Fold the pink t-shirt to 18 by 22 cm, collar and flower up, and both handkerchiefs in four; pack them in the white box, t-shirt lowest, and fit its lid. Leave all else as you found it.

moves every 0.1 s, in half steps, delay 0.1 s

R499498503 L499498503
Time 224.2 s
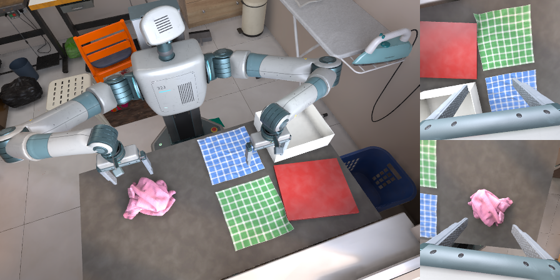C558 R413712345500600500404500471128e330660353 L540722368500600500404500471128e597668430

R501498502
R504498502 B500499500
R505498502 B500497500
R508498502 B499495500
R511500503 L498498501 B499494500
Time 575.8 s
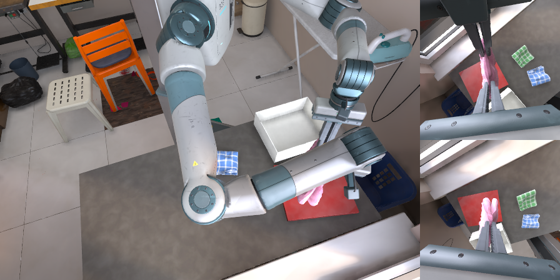C558 R574678330505597522403500523006e490633297 L580678353496598480403501523006e598622450

hold
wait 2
R517496525499496498500 L512496525500496500500
R533494546499492498500 L527494547499492498500
R546492561499490498500 L538492563499490498500
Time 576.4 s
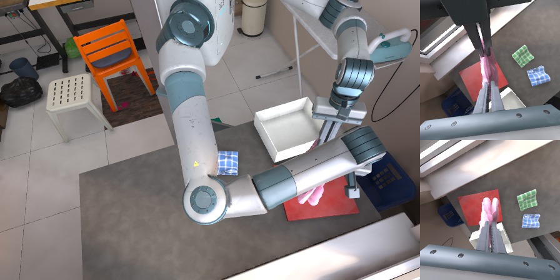C558 R575678332505597522402500522006e491633297 L580678355496598480402501522006e598622451

R551490565499490498500 L543492568499490498500
R548492565499488498500 L540492567502490499500
R545492564500488496500 L536494564502490499500
R544492562500490496500e565504525 L535494563501490497500
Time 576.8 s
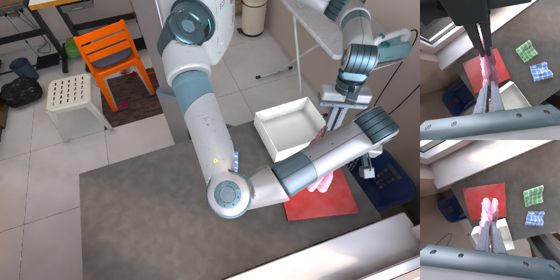C558 R584677343504597522401501515006e503636301 L588677367499598479401502515006e604623462

R547492563501490497500e563488522 L536494564501490497500
R548492565501490497500e567486524 L539492565501490497500
R548492565499488498500 L539492565500490500500
R547492563498488497500 L539492565500490500500
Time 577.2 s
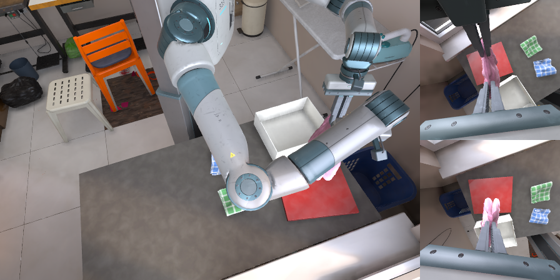C558 R594676355504597523400502508006e517635306 L596676379502598479400503508006e610624475

R547492563500488496500 L539492565500488500500
R547492563500490496500 L536492564501488497500
R544492562501490497500 L536494564501490497500e517494562
R544494562499490498500 L536494564501490497500
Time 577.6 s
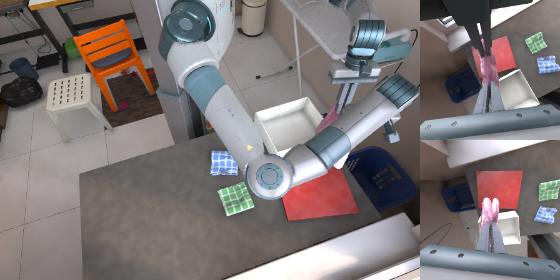C558 R602675365505597523400504502006e526635311 L602675389504598479400504502006e613624484

R543494563499490498500 L536496564501490497500
R543496563500490496500 L531498563501490497500
R540498562500490496500 L531498563501490497500
R537500562502488495500 L528500562501490497500
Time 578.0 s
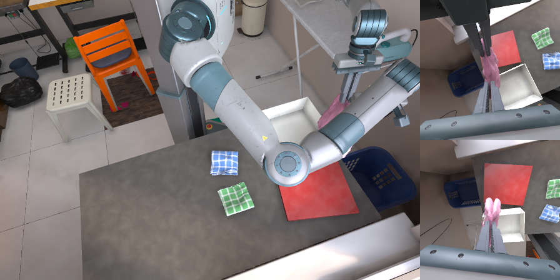C558 R611675377504597523400505496006e538635320 L610675401507598480400506495006e616623498

R535500563502488495500 L528500562501488497500
R535500563500490496500 L526502561502488495500
R535500563500490496500 L526502561502490495500
R534502561500490496500 L526502561502490495500
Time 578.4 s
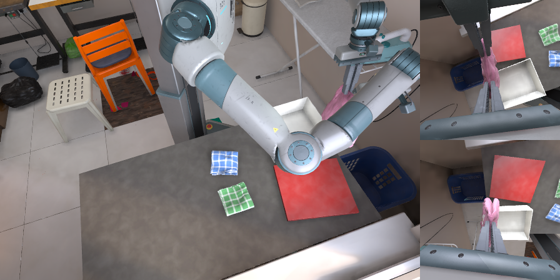C558 R617675387505597524401508490006e544635326 L614675410510598480401508489006e616623506

R534502561502488495500 L527502560501490497500
R534502561501490493500 L526502559501490497500
R534500561501490493500 L526502559501490497500
R532502560500490496500 L525502560502490495500
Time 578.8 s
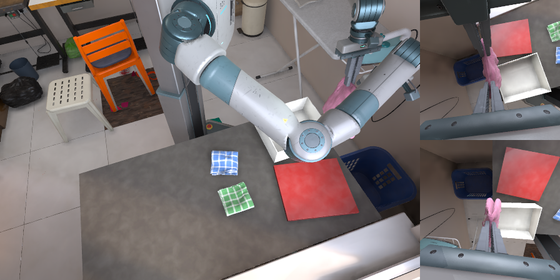C558 R624676399507597524402511483006e553635336 L620676422514597482402510483006e616624518

R532504560500488496500 L522504559502488495500
R528508558500488496500 L519508558502488495500e495498551
R524512555502490495500 L515512556500490496500
R516520553502492492500 L511520551502492495500
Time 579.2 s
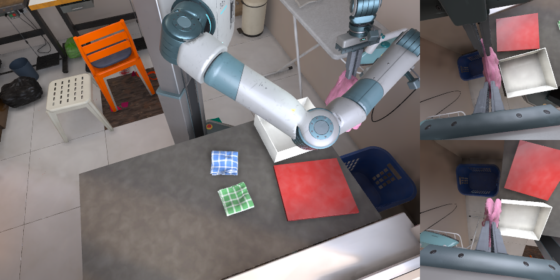C558 R630677410507597525404513476006e559635344 L624677433518597483404514476006e615624528

R512526550503492489500 L507526549504492491500
R506534547504492486500e499538523 L501534546505492488500
R501538543504494486500 L496538541504494486500
R496544537504494486500 L493544536504494486500
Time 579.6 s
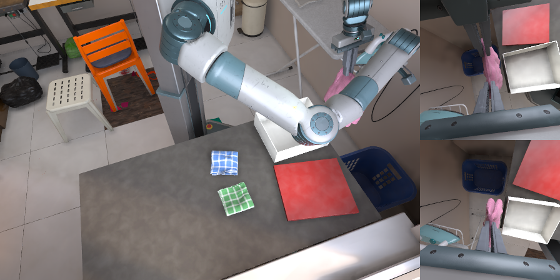C558 R632682417511596527406519472006e559638348 L625682440524596485406519472006e614626534

R493546532504494486500 L490548531505494488500
R489552522504496486500 L488552523505496488500
R490554515504498486500 L486556515505498488500
R486558508505500488500 L485558506504500486500
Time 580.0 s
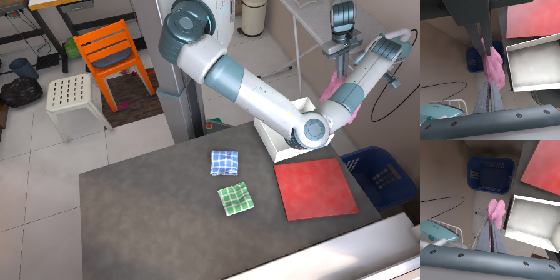C558 R631693423519594529409528470006e555648348 L624693446532594489409528470006e611632538

R486558503505500488500 L485560502504500486500
R485562497504500486500 L484560500504500486500
R485558497504498486500 L483558498505500488500
R487540498 L487538498
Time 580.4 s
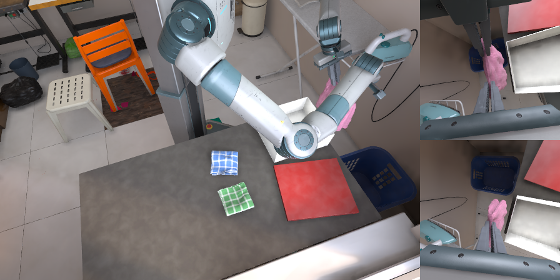C558 R629704423526591532411536471006e549656345 L621704446540591491411536471006e609640536

L492518498
hold
L498500501
hold
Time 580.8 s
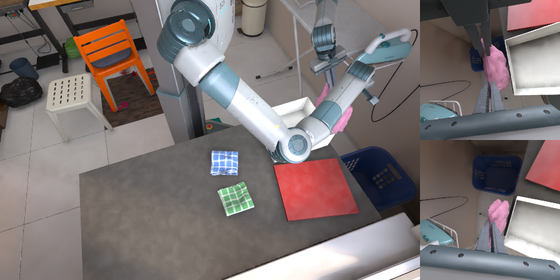C558 R628707423527591532412537471006e547658345 L620707446541591492412537471006e609642535

hold
hold
R499498498
R501496497
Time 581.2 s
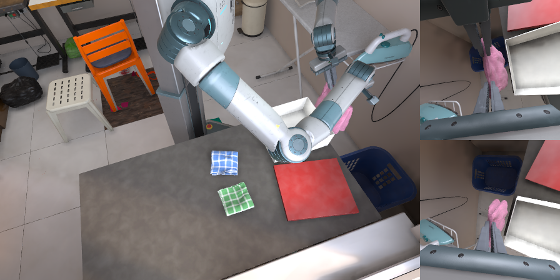C558 R628707423527591532412537471006e547657345 L621707446541591492412537471006e609642535

hold
R499496498
hold
hold
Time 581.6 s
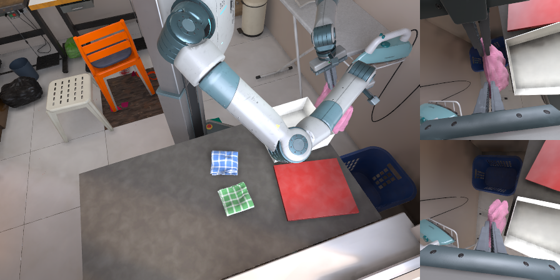C558 R628706423527591533412537471006e547657345 L621707446541591492412537471006e609642535

hold
hold
hold
R497498499
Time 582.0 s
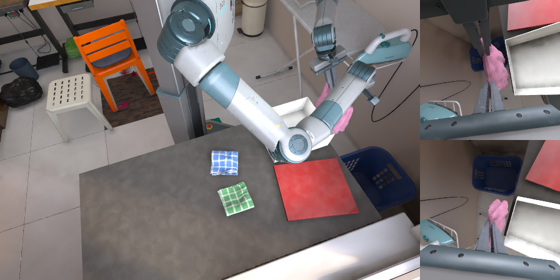C558 R628706423527591532412537471006e547657345 L621707446541591492412537471006e609642535

hold
hold
hold
hold
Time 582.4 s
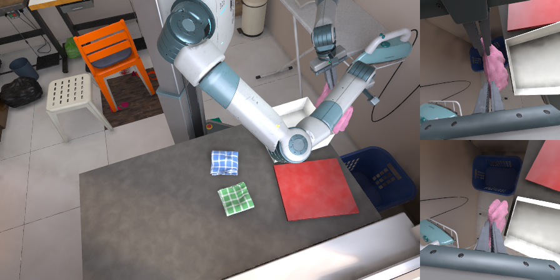C558 R628706423527591532412537471006e547657345 L621707446541591492412537471006e609642535

hold
R484504495501502497500 L484504495501500497500e501502490
R470510492502502495500 L470510492502500495500e500512479
R458516487503500494500 L458516487502500495500e499520473
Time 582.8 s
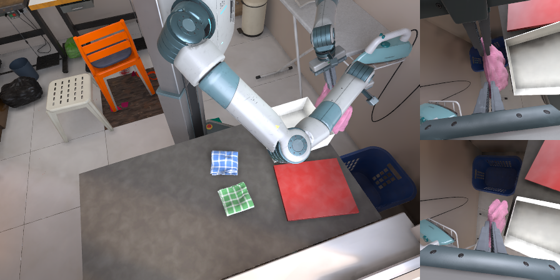C558 R626707423529590533412538472006e545659343 L619708446542590492412538471006e609642533

R457516485503500494500 L455516486502500495500
R457516485502500495500 L458516487502500495500
R458518487502500495500 L458516487502500495500
R456518488 L456518488
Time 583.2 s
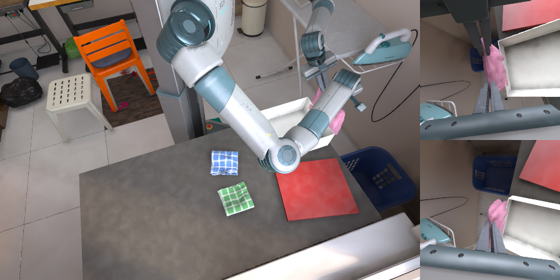C558 R619711420532589534414542472006e538662338 L611711443545589492413541472006e608647528

R455520486 L455520489
R455518486 L454518487
R455520486 L455518486
R454520487 L455520486
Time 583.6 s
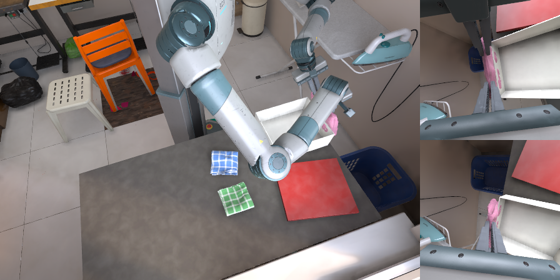C558 R612714418533588534414543472006e532664335 L605714441546589492414542472006e606651525

R455522486 L456522488
R459524489 L459524489
R462526489 L462526489
R465526490 L465528490
